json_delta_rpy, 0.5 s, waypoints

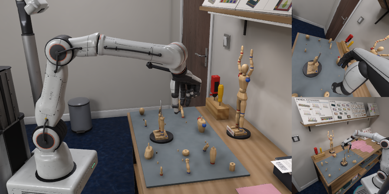R 584 222 223, -1 1 -100, 36 93 0, 71, tips 21 19 177, 34 110 178, 9 113 178, -14 57 94, -31 55 85. Camera 626 -925 697, -16 92 -35, 99 16 -3

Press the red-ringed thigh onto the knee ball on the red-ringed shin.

{"arm": {"position": {"x": 84.8, "y": -70.7, "z": -42.1}, "rotation": {"roll": -0.2, "pitch": -0.3, "yaw": -9.5}, "grip": 0.36, "thumb": {"thumb_x": 0.0, "thumb_y": 7.9, "thumb_z": 0.0}, "index": {"index_x": 0.0, "index_y": -11.1, "index_z": 0.0}, "middle": {"middle_x": 0.0, "middle_y": -13.2, "middle_z": 0.0}, "ring": {"ring_x": -0.1, "ring_y": 0.0, "ring_z": -0.1}, "little": {"little_x": -0.5, "little_y": 0.0, "little_z": -0.1}}}
